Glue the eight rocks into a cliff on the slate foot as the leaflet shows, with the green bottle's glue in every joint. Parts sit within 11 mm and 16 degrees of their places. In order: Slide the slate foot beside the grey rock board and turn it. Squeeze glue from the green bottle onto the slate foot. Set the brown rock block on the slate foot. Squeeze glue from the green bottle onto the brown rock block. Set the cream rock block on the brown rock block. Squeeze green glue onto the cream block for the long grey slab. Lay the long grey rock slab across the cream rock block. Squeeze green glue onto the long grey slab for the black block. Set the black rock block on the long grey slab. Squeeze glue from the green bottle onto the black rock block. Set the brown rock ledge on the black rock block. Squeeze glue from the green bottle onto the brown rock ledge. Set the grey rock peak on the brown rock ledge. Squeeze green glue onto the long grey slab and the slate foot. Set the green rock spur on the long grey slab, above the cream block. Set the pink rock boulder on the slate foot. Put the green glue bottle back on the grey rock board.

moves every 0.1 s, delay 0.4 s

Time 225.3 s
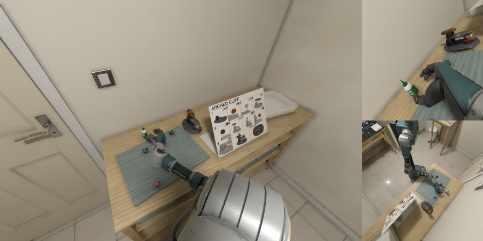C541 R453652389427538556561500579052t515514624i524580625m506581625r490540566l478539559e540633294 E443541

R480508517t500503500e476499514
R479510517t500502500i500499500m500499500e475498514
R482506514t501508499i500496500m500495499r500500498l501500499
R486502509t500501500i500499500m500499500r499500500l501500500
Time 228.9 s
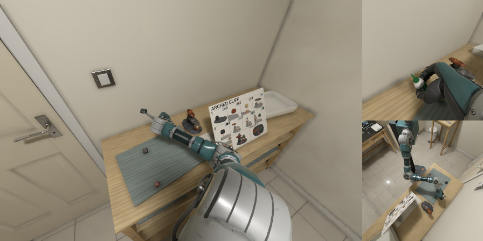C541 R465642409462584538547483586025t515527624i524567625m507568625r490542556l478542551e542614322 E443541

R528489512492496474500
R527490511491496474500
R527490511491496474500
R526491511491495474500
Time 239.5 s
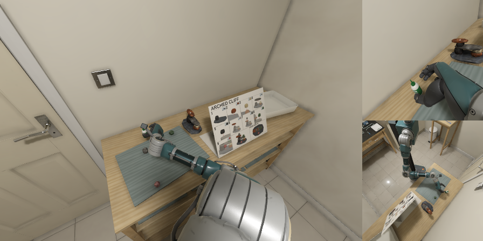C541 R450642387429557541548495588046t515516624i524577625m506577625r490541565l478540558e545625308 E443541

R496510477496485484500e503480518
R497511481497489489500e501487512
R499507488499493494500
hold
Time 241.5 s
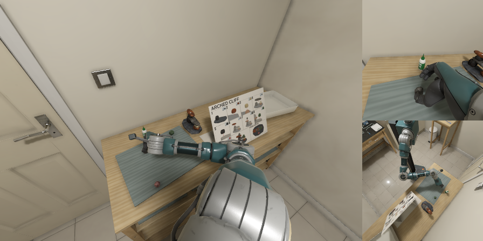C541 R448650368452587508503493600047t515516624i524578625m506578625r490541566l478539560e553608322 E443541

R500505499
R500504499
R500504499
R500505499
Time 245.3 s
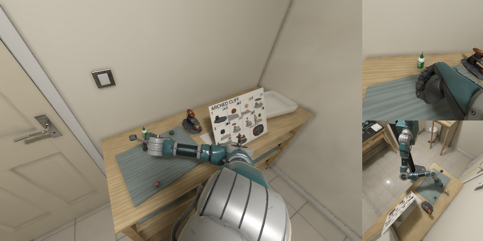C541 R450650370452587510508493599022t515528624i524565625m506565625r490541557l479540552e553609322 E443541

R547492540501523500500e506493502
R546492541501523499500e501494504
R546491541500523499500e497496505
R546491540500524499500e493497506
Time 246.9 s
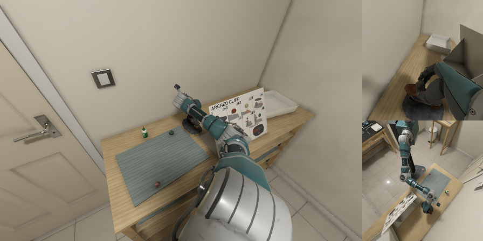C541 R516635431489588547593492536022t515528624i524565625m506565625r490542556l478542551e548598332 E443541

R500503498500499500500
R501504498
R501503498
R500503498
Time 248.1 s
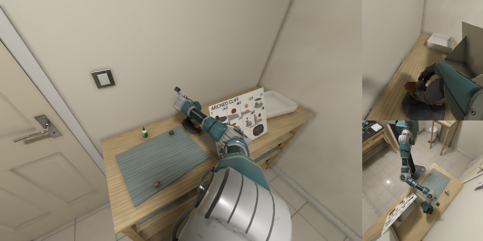C541 R516638431489587547592492538022t515528624i524565625m506565625r490542556l478542551e548599331 E443541

R501499499
hold
hold
hold
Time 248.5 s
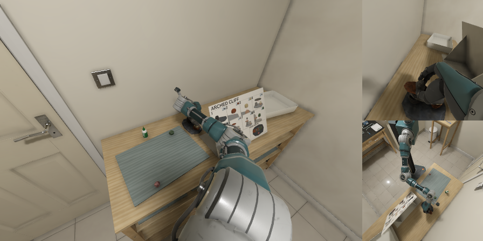C541 R516638432489587547592492538022t515528624i524565625m506565625r490542556l478542551e548600331 E443541

Rt500510498i499494499m500495499
Rt500502500i500499500m500499500
Rt500499500i500501500m500501500
Rt500499500i500502500m500502500
Rt500499500i500502500m500502500
Rt500498500i500503500m500503500
Rt500495500i500505500m500505500r500499502l500499502
Rr500499504l500499503
Rt500498500l501497504
Rr500499506l501499505
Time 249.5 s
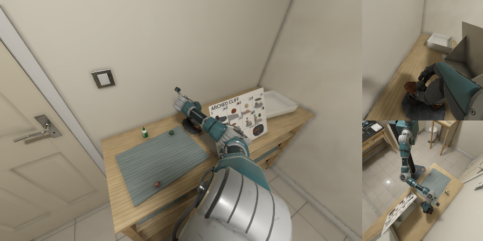C541 R516638431489587547592492538027t515525625i524567626m506567625r490542556l478542551e548600331 E443541

Rm500501500
Rr500499505l500500503
Rr500500502
Rr500500502l500500502
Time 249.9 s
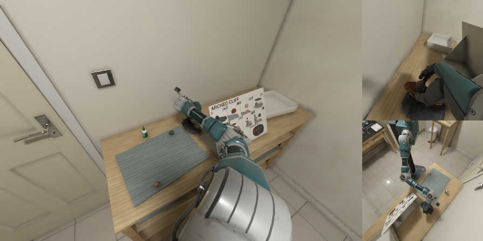C541 R516638431489587547592492538036t515521625i524572626m506572625r490541559l478540554e548600331 E443541

hold
hold
hold
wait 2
R501486497501499500500
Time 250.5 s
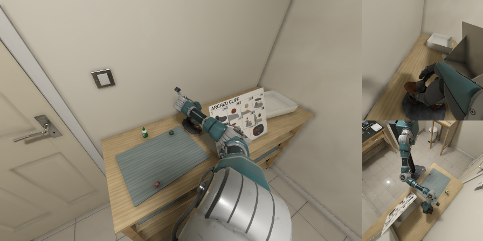C541 R516638431489587547592492538036t515521625i524572626m506573625r490540566l478539559e548600331 E443541

R500472497
R498458495502497502500
R493454492504493505500
R478469483507489508500e519497492
R462492473509486510500t500498500i500502500m500502500e515511485
R455510468509485511500t500492500i500508500m500507500e510522480
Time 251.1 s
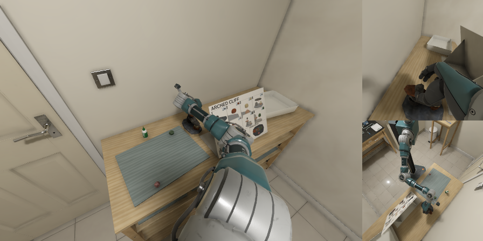C541 R516631431488587548592491539036t515521625i524572626m506573625r490540566l478539559e550598331 E443541

R454517468509485511500m500507500e506526478
R455520469509485511500e503526478
R455521470509485511500m500502500e501525477
R456522470510484512500e500525476
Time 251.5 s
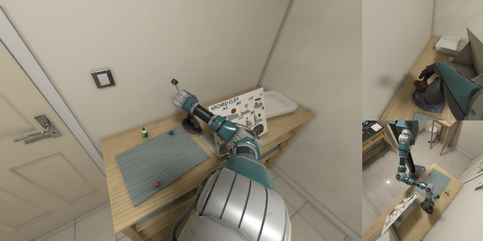C541 R504621423469579553585497553038t515520625i524573626m506574625r490540566l478539559e557597328 E443541

R457524470510484512500e499525474
R458528471510484512500e495526473
R459530473510484512500e490527473
R464534476509486510500e485528472
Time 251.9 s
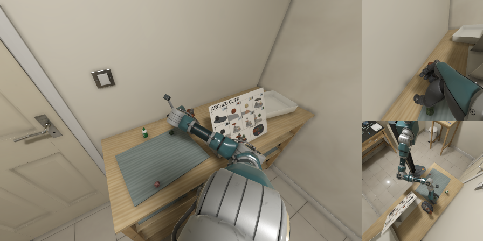C541 R483629410445565553571502571051t515514625i524580626m506580626r490540566l478539559e558608319 E443541

R470534480507489508500e481526473
R478529485504493506500e482520478
R486521489503496504500e485514484
R494512494e492507492
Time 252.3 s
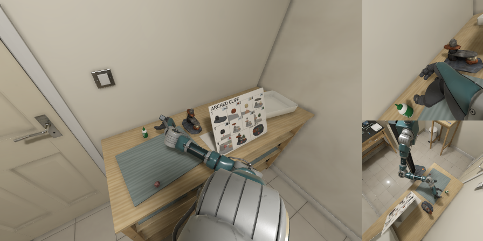C541 R464641398424546545552501586052t515513625i524580626m506580626r490540566l478539559e556619308 E443541

Re498502498
hold
hold
hold
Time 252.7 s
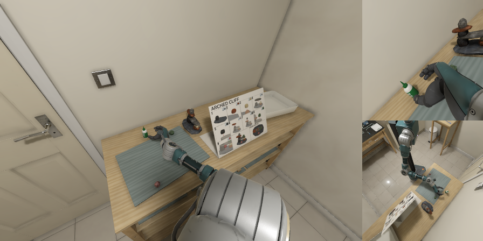C541 R456652392416537540543500590052t515513625i524580626m506580626r490540566l478539559e549629298 E443541

R491501504t500504500i499497500m500497500
R482505510i499498500m500498500
R477508512t500509499i499495499m500496499r500500498l501500499
R477510512t500501500i500499500m500499500r499500500l501500500
R479506509t500507499i500496499m500496499r500500499l500500499
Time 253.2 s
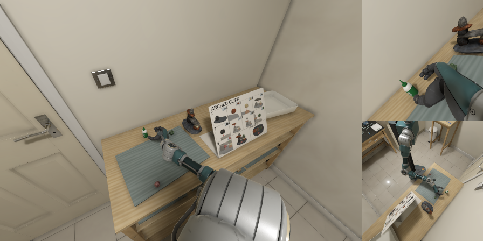C541 R455652393416537540543500590051t515513625i524580626m506580626r490540566l478539559e548629297 E443541

R484502507t500498500i501500500m500499500r500500501l500500501
R491500503
hold
hold
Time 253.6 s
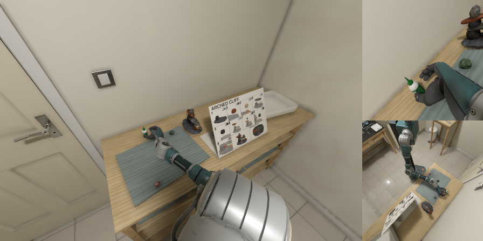C541 R446656398416537540543500590042t515519624i523576625m506577625r490540565l479539559e537631300 E443541

Rt500502500i500498500m500498500
Rt500504500i500496500m500496500
Rt500504500m500496500
Rt500504500i500496500m500496500
Rt500504500i500496500m500496500
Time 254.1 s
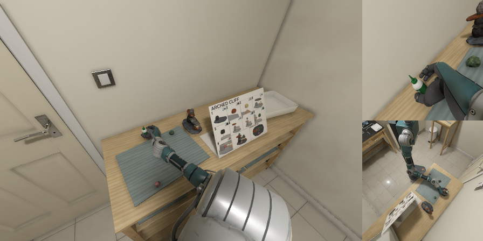C541 R442656400416537540543499590042t515518624i524576625m506575625r490540566l479539560e532632301 E443541

Ri500496500m500496500
Rt500504500i500496500m500496500
Rt500504500i500496500m500496500
Rt500499500i500496500m501500500
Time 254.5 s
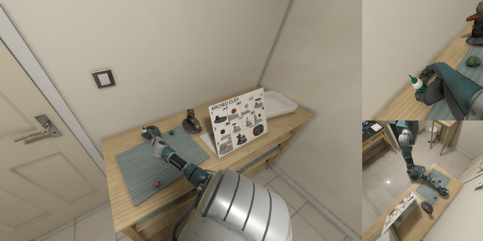C541 R442656400416537540543499590033t515523624i524571625m506570625r490540566l479539560e532632301 E443541

Rt500505498i499498499m500498499r500500499l500500499
Rt501512497i499496499m500496498r500500497l500500497
Rt501516496i499495499m499494498
Rt501511498i499496499m500495499r500500497l501500497
Ri499495499r500500497l501501498
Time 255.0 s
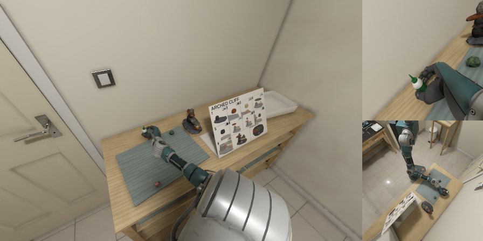C541 R442656400417537540543499590028t515524625i524567625m506567625r490540566l479539560e532632301 E443541

Rm500495498l501501498
Rr500500497l500500498
hold
R500497498r500501497l500500498
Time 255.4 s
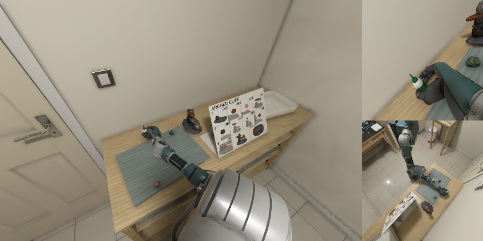C541 R442656400416537540543499590026t515526624i524567625m506567625r490540563l479539557e532632301 E443541

R501486499500500498500l500501498
R505475498500500494500t500511498r500501498l500501498e520486519
R520475493499501486500i499494498r500501498
R535481488498502477500t500513497i499493498m500494498l500501499
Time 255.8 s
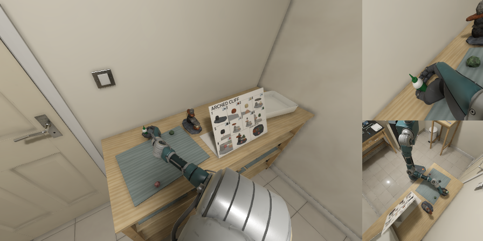C541 R442656400416537540543499590026t515526624i524567625m506567625r490540560l479540554e532632301 E443541

R542486485497502472500t501515496m500493498r499501499l500501499e542469522
R543488484497501471500t502516495i499493498r499501499e537467521
R543490485497501471500t502517495i499492498m500492497r499502499e532468518
R543490486497502471500e526469516
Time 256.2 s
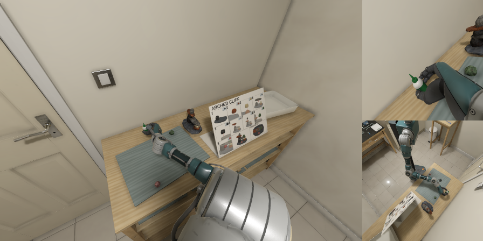C541 R446649399421546541544495590026t515526624i523567625m506567625r490541557l478541552e540627307 E443541

R542491489498503471500e520470516
R541491493498502471500
R539492498497502471500
R537492502497503471500
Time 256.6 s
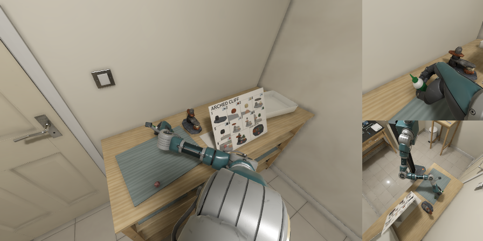C541 R465646393448575540541481589025t515527624i523567625m506567625r490542556l478542551e556614315 E443541

R535492505498503470500
R533492509498502471500
R530493514498502471500
R529494517498503471500t501513497i499493498m499493498
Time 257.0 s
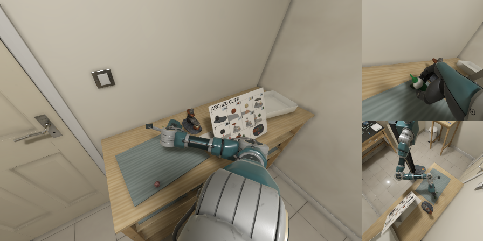C541 R484643390485591539533468589025t515527624i523567625m507567625r489543556l478542551e562602322 E443541

R528495521498503471500t501511498i500494499
R527496523497502472500
R528496524497502472500t501512497m500494498
R531497524498502472500t501515496i499493498m500493498
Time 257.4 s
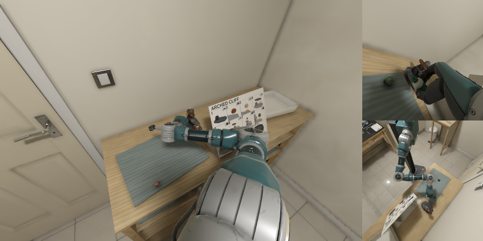C541 R500640394526590536520459589025t515527624i523567625m507567625r489543556l478542551e561594328 E443541

R535500523499502473500t501517496
R537502521498502475500t501517495i499492498m500492497
R533504515499501481500
R525504509500501489500
